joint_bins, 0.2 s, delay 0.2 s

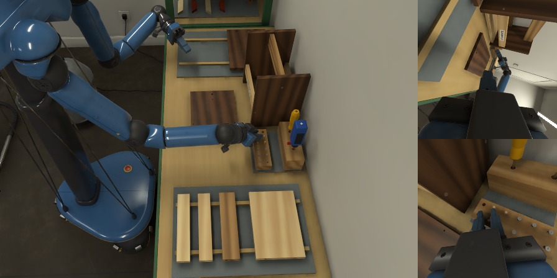R joints 0 29 66 33 -55 -45, 744 -112 60, 62 45 -64, 59 -81 0, 17. L joints 47 2 106 73 -104 14, 459 319 144, 58 -74 -34, 21 -27 94, 0. Torso joints 715. Base. Camera 526 -1026 1278, 1 59 -80, 100 -2 0

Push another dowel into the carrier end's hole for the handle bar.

128 128 128 128 128 128 1 128 128 128 128 128 128 0 128 128 128 128
